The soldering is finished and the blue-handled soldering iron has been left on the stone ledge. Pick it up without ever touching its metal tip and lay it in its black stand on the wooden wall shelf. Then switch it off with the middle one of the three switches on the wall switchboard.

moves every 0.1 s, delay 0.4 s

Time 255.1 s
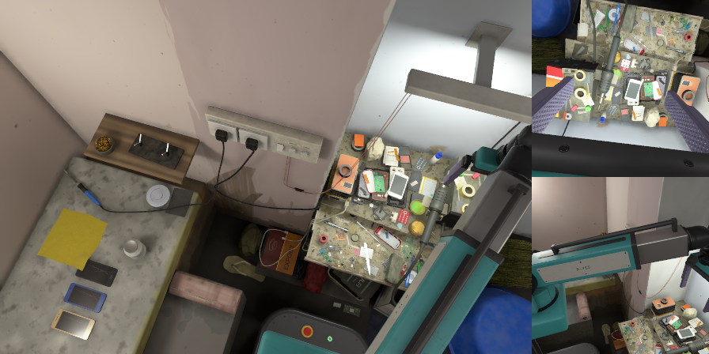C568 R639749343500600500405500530128e624685324

hold
R492505503501498499500
R480514506502494498494
R464521510502491497500
R451523513503490497500
R441522513503490498500
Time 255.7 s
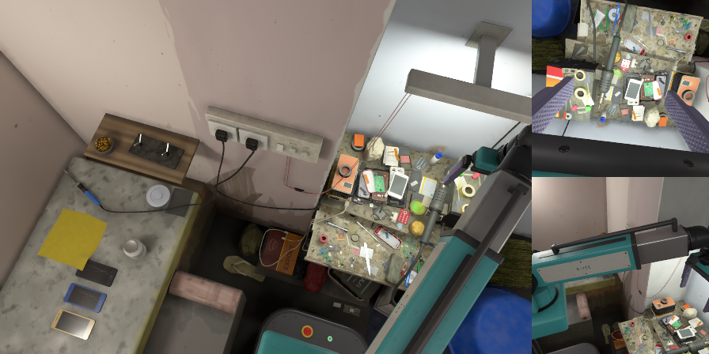C568 R638750344501600501404500529128e623686324

R437519511503491500495
R435514510502492501500
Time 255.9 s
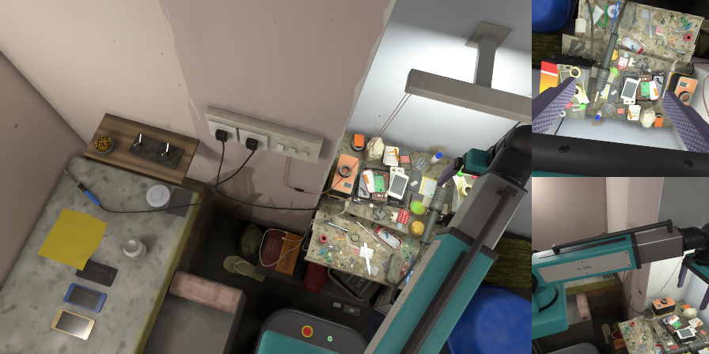C568 R631754346503600502403502523122e616690324

R434510508502493502500
R433507506501494503500
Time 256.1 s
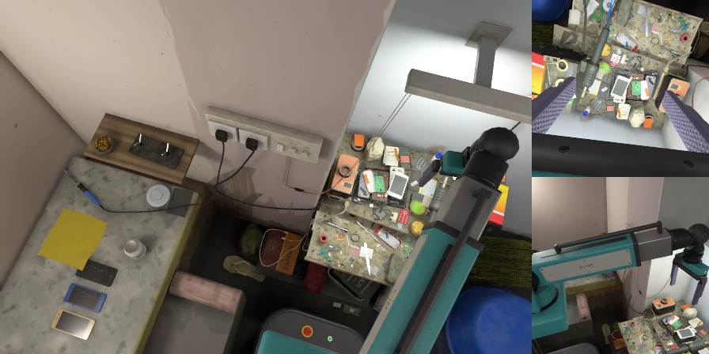C568 R619759349504600504401504515122e604694324

R433505504501495504496
R433502503500496504500
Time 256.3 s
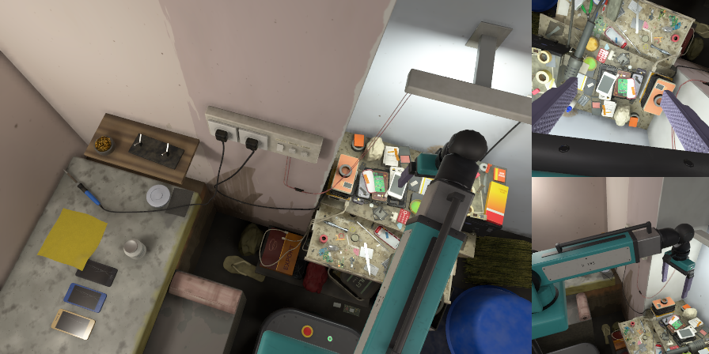C568 R605762351504600506401503510117e592697324

R432500502500497504500
R432498501500497505500
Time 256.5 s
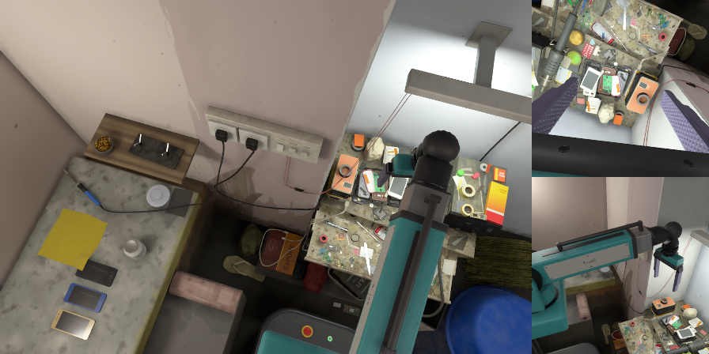C568 R591764352502600507400502505117e581698324

R432497500500497505496
R432496499499497505500
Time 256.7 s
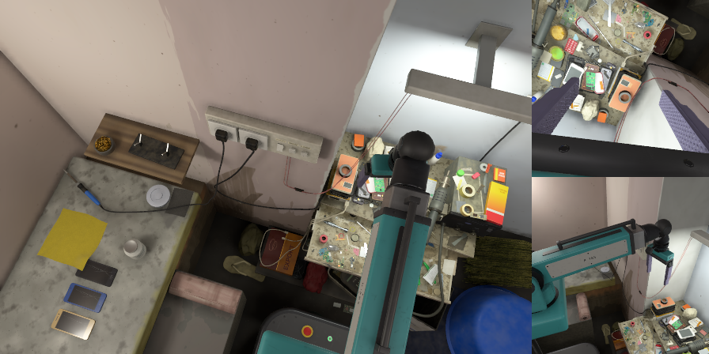C568 R577764353500600507400500502113e571699324

R432495498499497504500
R432495498500497504500
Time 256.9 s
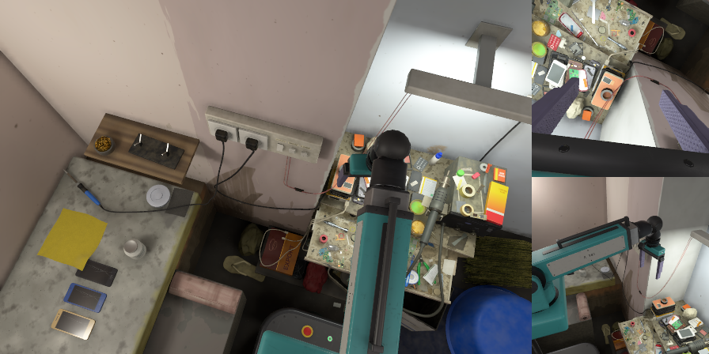C568 R562764353497600507400497500113e561699323

R432495497500497504496
R432494498501497505500
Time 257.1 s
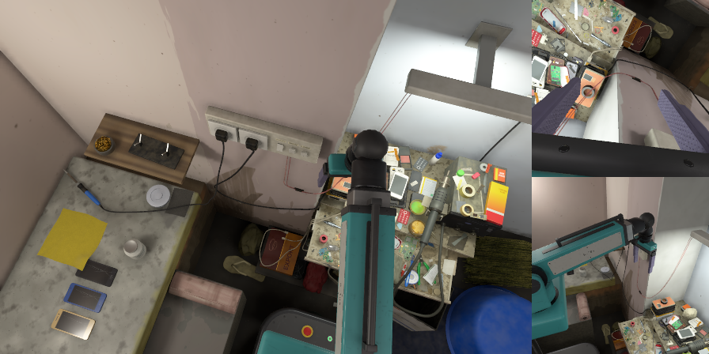C568 R548763353495600507400495498109e551698324

R433494499501497505500
R433495500502496504500
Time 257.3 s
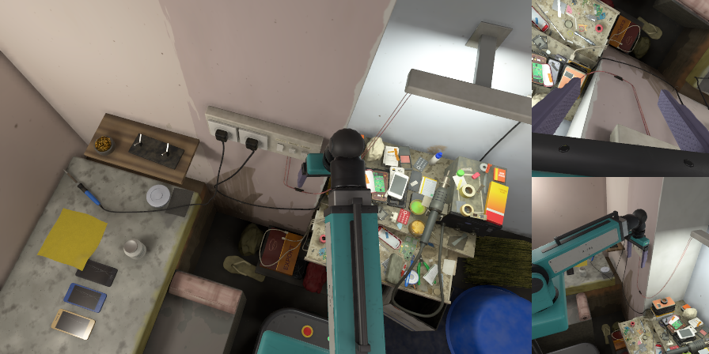C568 R533762352492599507400493496109e540698323

R432496501504495504497
R432497503506495504500
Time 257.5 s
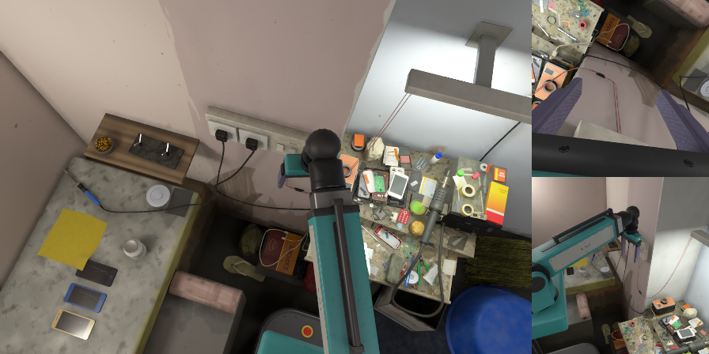C568 R519761352490599507401490493105e530697323

R432498504507495505500
R432499506508494505500
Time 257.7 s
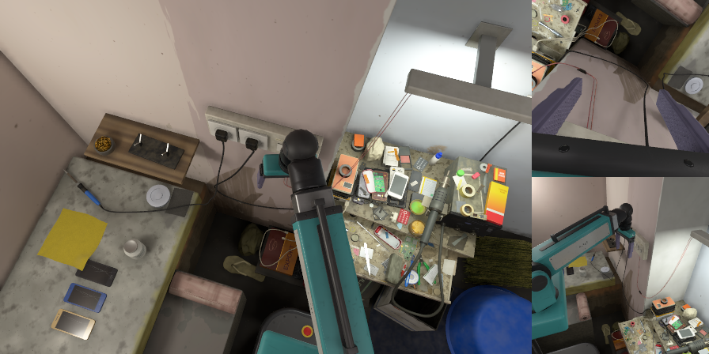C568 R505760352487599508401488491105e520696323

R432500507509493505496
R431500508510492505500
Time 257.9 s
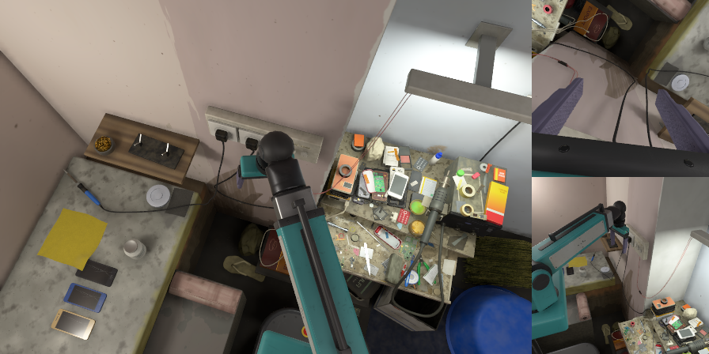C568 R490760352485598511402486487102e509696321

R431499509511492506500
R432498510512492506500
